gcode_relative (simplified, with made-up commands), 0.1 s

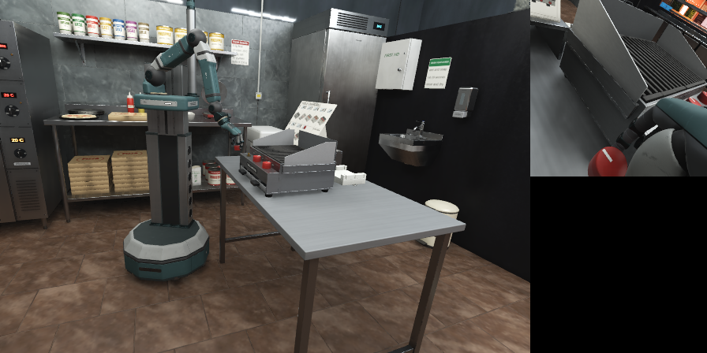R 203 503 907, -19 13 -97, 58 81 -1, 18, tips 18 24 124, 18 68 125, 6 45 62. Base. Camera 1735 744 1205, -96 -5 -29, -7 100 6

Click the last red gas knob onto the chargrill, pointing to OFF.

G91 G1 X17.2 Y6.6 Z12.0 A-0.3 B0.4 C-1.3 S2.8
